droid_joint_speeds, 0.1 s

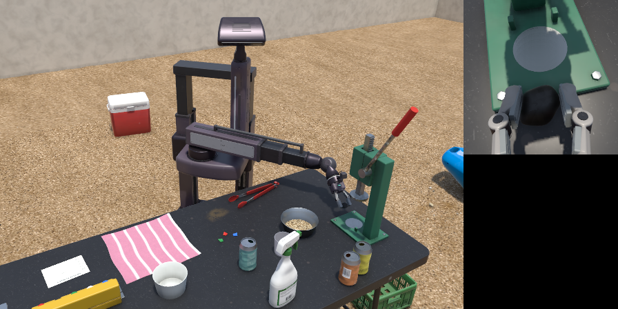R joints -79 88 89 -47 -54 61, 308 738 56, 69 47 -55, 57 -82 0, 32. Torso joints 403. Camera 1941 657 1160, -85 -22 -48, -26 97 1

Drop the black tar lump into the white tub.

[0.00, 0.000, 0.000, 0.03, -0.01, -0.02, 0.79, 0.038]
